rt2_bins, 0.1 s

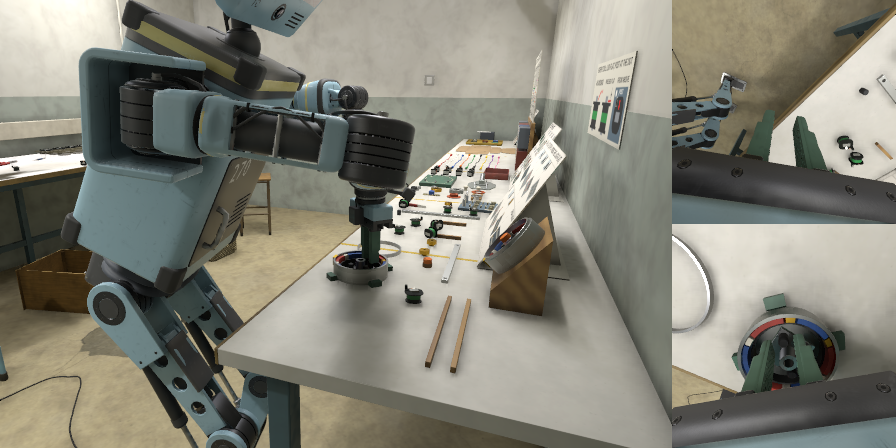R 365 37 42, 2 0 -100, 54 -84 1, 24. L 269 469 163, -1 -1 -100, 96 30 -1, 24. Base. Camera 433 -896 385, -15 95 -28, 99 15 0

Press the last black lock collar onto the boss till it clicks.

0 127 122 134 128 129 128 199 141 134 119 128 128 128 200 128 128 128
